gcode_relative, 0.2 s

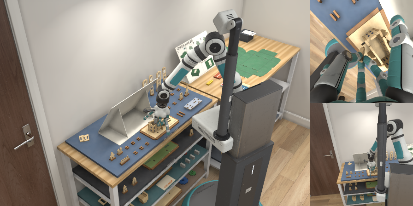R 336 323 110, 11 3 -99, 30 -95 0, 3, tips 0 -9 146, 94 -31 143, 6 8 147, -6 8 147, -90 -29 145. Base. Camera -1073 1237 1461, 69 -43 -58, -54 -84 -1

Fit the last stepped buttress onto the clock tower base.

G91 G1 X1.9 Y0.5 Z-2.0 A0.0 B0.6 C0.2 S0.0
